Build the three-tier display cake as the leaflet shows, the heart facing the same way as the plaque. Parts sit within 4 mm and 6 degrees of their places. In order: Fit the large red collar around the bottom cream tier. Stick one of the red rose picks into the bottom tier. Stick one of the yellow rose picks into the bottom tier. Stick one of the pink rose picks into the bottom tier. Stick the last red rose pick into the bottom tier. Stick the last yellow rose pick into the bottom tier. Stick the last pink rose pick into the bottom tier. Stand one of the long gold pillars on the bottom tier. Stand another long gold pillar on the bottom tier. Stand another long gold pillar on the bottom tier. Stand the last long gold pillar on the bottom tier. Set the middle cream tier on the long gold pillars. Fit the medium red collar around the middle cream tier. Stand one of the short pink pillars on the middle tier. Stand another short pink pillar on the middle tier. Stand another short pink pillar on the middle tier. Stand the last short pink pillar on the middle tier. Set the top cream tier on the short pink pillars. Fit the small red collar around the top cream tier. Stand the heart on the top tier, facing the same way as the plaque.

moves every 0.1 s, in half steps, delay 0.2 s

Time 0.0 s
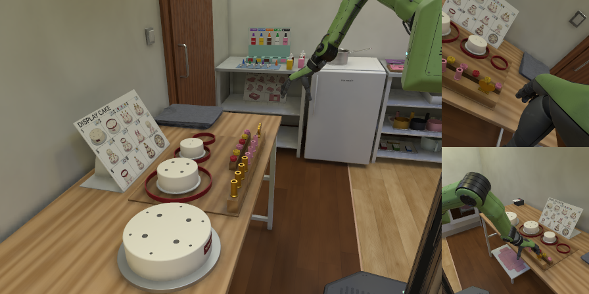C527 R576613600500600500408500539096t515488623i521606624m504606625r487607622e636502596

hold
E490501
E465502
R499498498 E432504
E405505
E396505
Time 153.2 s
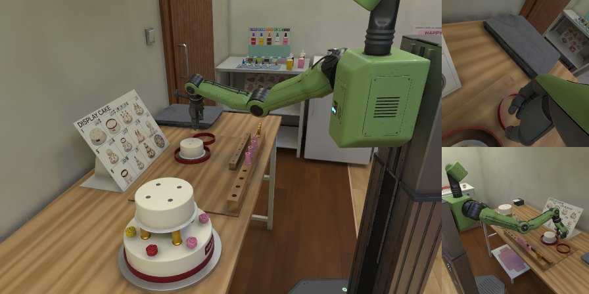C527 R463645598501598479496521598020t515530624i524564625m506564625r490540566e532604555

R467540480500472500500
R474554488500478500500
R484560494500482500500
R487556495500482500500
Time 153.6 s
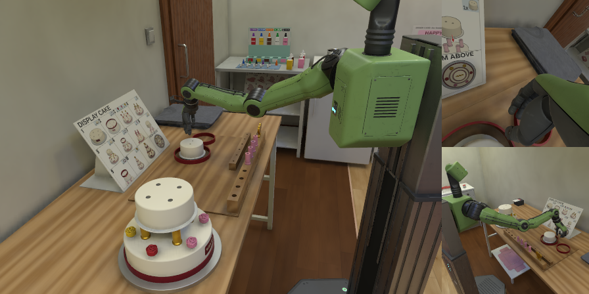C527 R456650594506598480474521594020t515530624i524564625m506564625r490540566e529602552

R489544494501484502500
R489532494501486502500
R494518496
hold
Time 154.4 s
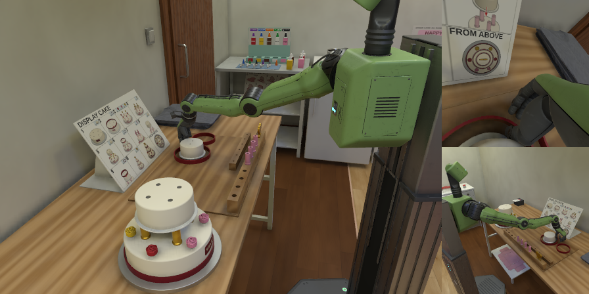C527 R452664592509598481459521589019t515530624i524564625m506564625r490540566e525601549

Rt500504500i500495500m500496500
Rt500504500i500495500m500496500
Rt500504500i500495500m500496500
Rt500505500i500495500m500496500
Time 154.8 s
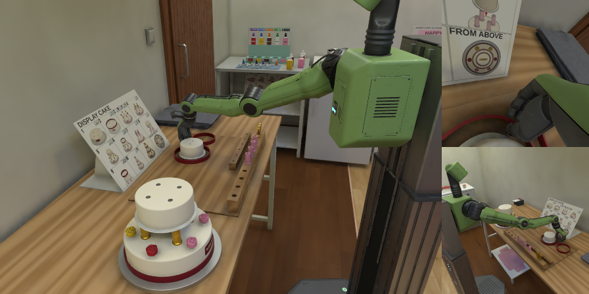C527 R452664592509598481459521589008t515536624i524558625m506559625r490540566e525601549

Rt500505500i500495500m500496500
Rt500500499i500499500m500496501
Rt500499499m500496500
Rt502518494i498491497m500495497r500501498
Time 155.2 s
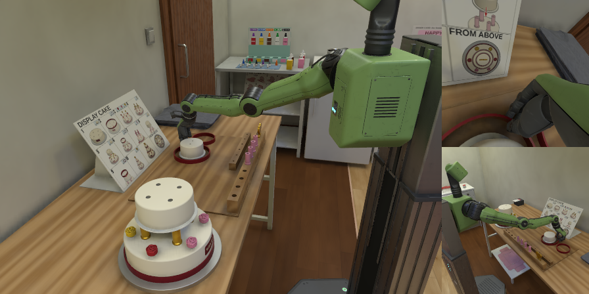C527 R452664592509598481459521589001t515538625i524554626m506555625r490540566e525600549

Rt504534485i496484493m499489492r500500497
Rt506543476i494479490m498484489r500500497
Ri494479489r500500497
Rt506539477m498482489r500500497
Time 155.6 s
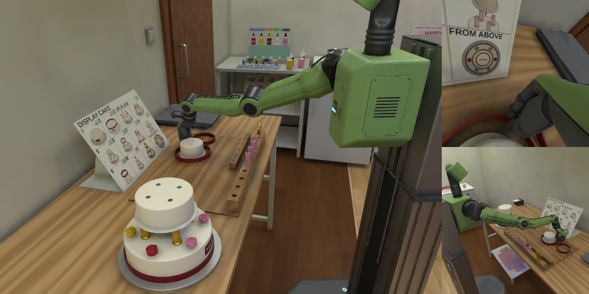C527 R452664592509598481459521589000t515541624i524552626m506554625r490540564e525601549

Rr500500497
Rr500500497
hold
R500494500r500501497
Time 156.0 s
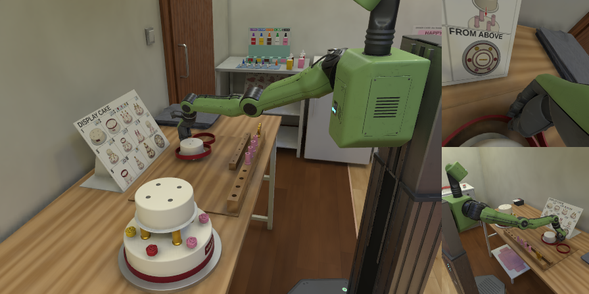C527 R452664592509598481459521589000t514541624i524552626m506554625r490540560e525601549

R500486500e500486500
R500476500e500472500
R500466500t507539477r500501499e500462500
R501456497e500462500
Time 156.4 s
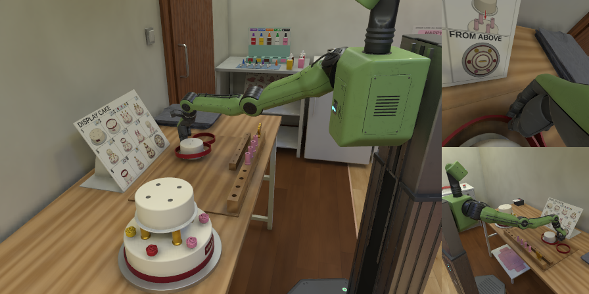C527 R452662593509598481459521589000t514541624i524552626m506554625r490541557e525600549

R500448500e501458502
R502448499i494479489r500501499e501458502
R502452499e500456500
R500452500e500454500
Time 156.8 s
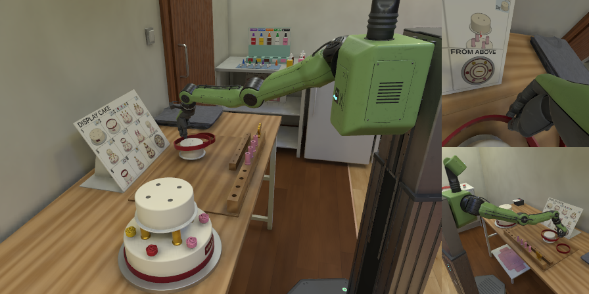C527 R452652593509598481459521589000t514541624i524552626m506554625r490542556e526592549

R500454500e498454501
R500456500e500456500
R502456499e500458500
R502456499e500456500
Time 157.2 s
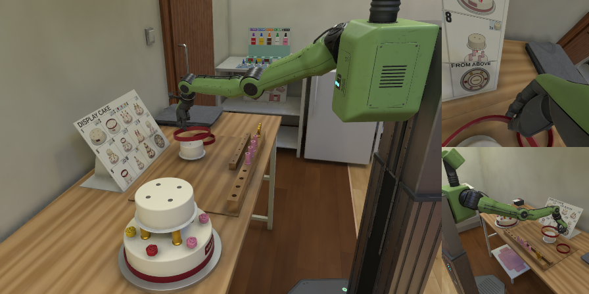C527 R452642592509598481459521589000t515541624i525552625m506554625r490543556e526582549

R500454500e500454500
R500454500e498454501
R500458500e500456500
R502458499e500458500
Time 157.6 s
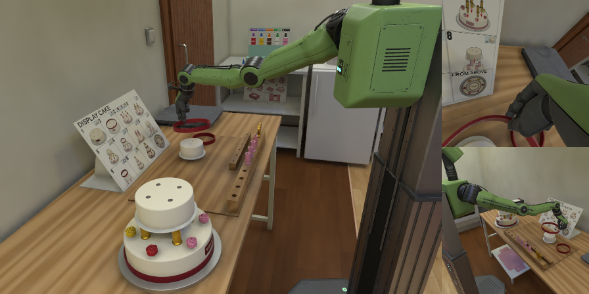C527 R452632593509598481459521589000t515541624i525552625m506554625r490543556e526572549

R499454498e500456500
R499456498e500456500
R502456499e500456500
R502456499e500456500
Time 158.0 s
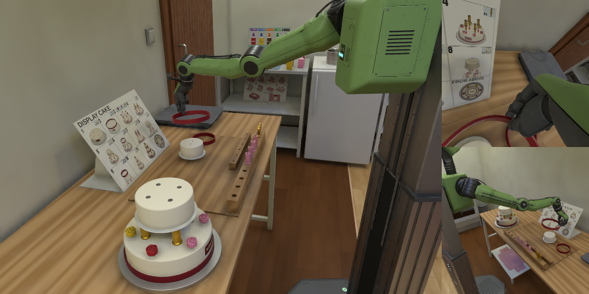C527 R452623592509598481459521589000t515541624i525552625m506554625r490543556e526563549

R500454500e500454500
R500454500e498454501
R500456500e498456501
R500458500e500458500
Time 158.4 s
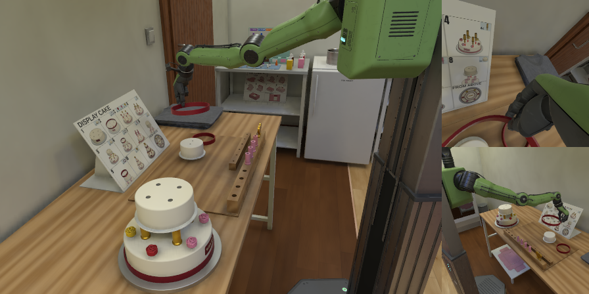C527 R452614593509598481459521589000t515541624i525552625m506554625r490543556e526553549

R500464500e499458498
R500472500t508539477i493479488e497458499
R501484497e499474498
hold
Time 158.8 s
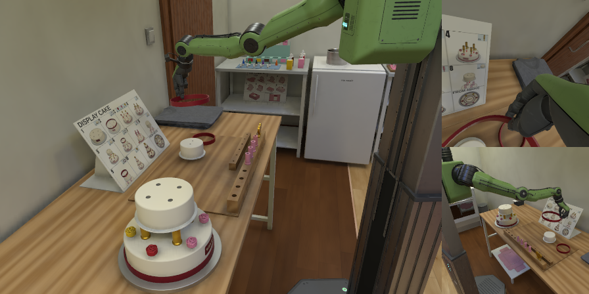C527 R452605593509598481459521589000t515541624i525552625m506554625r490543556e526544549

hold
R498498501
hold
hold
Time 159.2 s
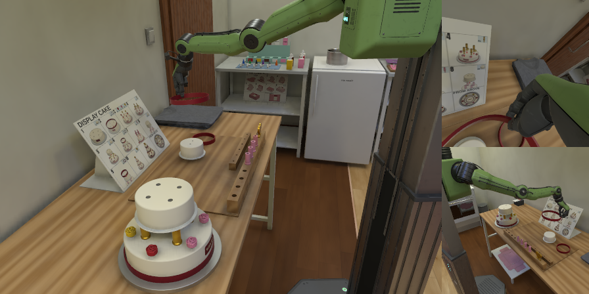C527 R452604592509598481459521589000t515541624i524552625m506554625r490543556e525541549

R492502468502490499500
R484506437504478500500
R483508415507470501500
R483504411507466506500
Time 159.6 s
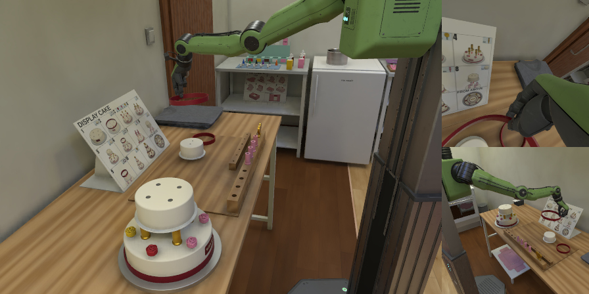C527 R451605588510598482454520587000t515541624i524552625m506554625r490543556e526542548

R487504411508464507500
R492504411508464507500
R497504409506464508500
R502504404506462508500
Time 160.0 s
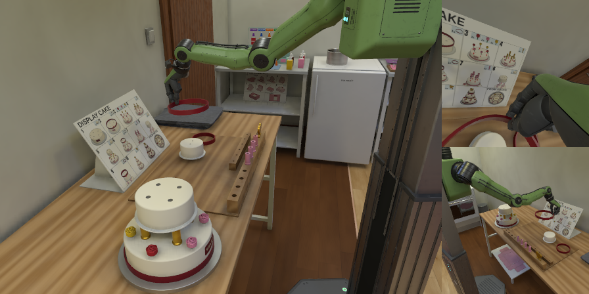C527 R448606571509599491433513573000t515541624i524552625m506554625r490543556e532556541

R506506404505464506500
R509506410503468507500
R508506423503474505500
R508504441501480502500
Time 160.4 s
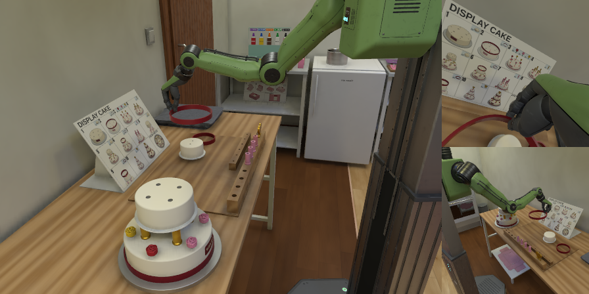C527 R449607551505600498416506553000t515541624i524552625m506554625r490543556e540566534

R504502465
hold
hold
R499500498500500500500
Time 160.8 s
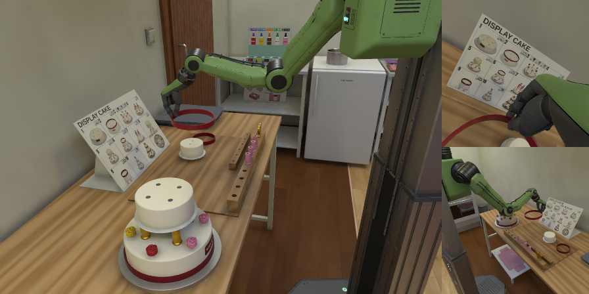C527 R451608541503600499410504543000t515541624i524552625m506554625r490543556e544571529

hold
B500500506
B500500518
Rt508538478i494478488m498481488 B500500532
R497500497 B500500544
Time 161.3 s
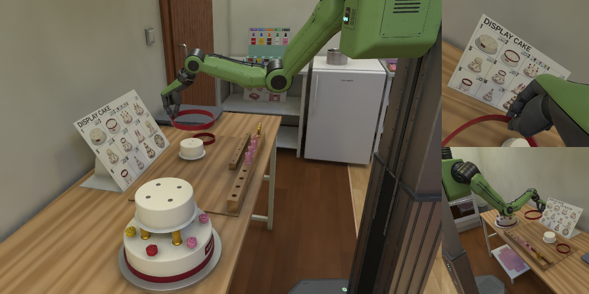C527 R450608541503600499409504542000t515541624i524552625m506554625r490543556e544571528

B500500554
R499498496 B500500563
B500500569
R501498498 B500500574
